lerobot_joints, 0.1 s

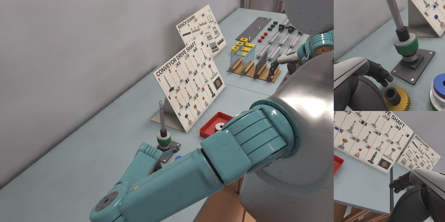R joints 51 86 -59 134 47 -60 59, 404 -338 213, 0 0 -100, 100 0 0, 96, tips 15 -12 123, 21 106 124, 4 106 125. L joints 34 60 -62 107 30 -38 65, 450 250 42, -1 -28 -96, -100 2 0, 69, tips 15 -5 124, 24 -89 126, 7 -89 126. Torso joints 352. Base. Camera -194 554 844, 69 -39 -61, -54 -84 -6
{"right_j1.pos": 50.9, "right_j2.pos": 86.2, "right_j3.pos": -59.2, "right_j4.pos": 134.5, "right_j5.pos": 47.3, "right_j6.pos": -59.7, "right_j7.pos": 58.8, "right_grip.pos": 100, "right_thumb_x.pos": 15.0, "right_thumb_y.pos": -12.0, "right_thumb_z.pos": 123.1, "right_index_x.pos": 21.2, "right_index_y.pos": 105.6, "right_index_z.pos": 124.3, "right_middle_x.pos": 4.1, "right_middle_y.pos": 106.3, "right_middle_z.pos": 125.3, "left_j1.pos": 33.9, "left_j2.pos": 60.0, "left_j3.pos": -62.4, "left_j4.pos": 107.1, "left_j5.pos": 29.5, "left_j6.pos": -37.9, "left_j7.pos": 64.9, "left_grip.pos": 72, "left_thumb_x.pos": 15.1, "left_thumb_y.pos": -4.7, "left_thumb_z.pos": 124.4, "left_index_x.pos": 23.8, "left_index_y.pos": -89.4, "left_index_z.pos": 125.6, "left_middle_x.pos": 6.9, "left_middle_y.pos": -89.0, "left_middle_z.pos": 125.7, "t1.pos": 352.2, "forward.pos": 0.0, "left.pos": 0.0, "turn_left.pos": 0.0}

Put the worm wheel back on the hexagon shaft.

{"right_j1.pos": 50.9, "right_j2.pos": 86.3, "right_j3.pos": -59.2, "right_j4.pos": 134.5, "right_j5.pos": 47.3, "right_j6.pos": -59.7, "right_j7.pos": 58.9, "right_grip.pos": 100, "right_thumb_x.pos": 15.0, "right_thumb_y.pos": -12.0, "right_thumb_z.pos": 123.1, "right_index_x.pos": 21.2, "right_index_y.pos": 105.6, "right_index_z.pos": 124.3, "right_middle_x.pos": 4.0, "right_middle_y.pos": 106.3, "right_middle_z.pos": 125.3, "left_j1.pos": 34.8, "left_j2.pos": 57.6, "left_j3.pos": -64.8, "left_j4.pos": 101.8, "left_j5.pos": 28.3, "left_j6.pos": -34.5, "left_j7.pos": 64.9, "left_grip.pos": 54, "left_thumb_x.pos": 15.1, "left_thumb_y.pos": -15.4, "left_thumb_z.pos": 124.4, "left_index_x.pos": 23.8, "left_index_y.pos": -80.2, "left_index_z.pos": 125.6, "left_middle_x.pos": 6.3, "left_middle_y.pos": -78.8, "left_middle_z.pos": 125.7, "t1.pos": 352.0, "forward.pos": 0.0, "left.pos": 0.0, "turn_left.pos": 0.0}
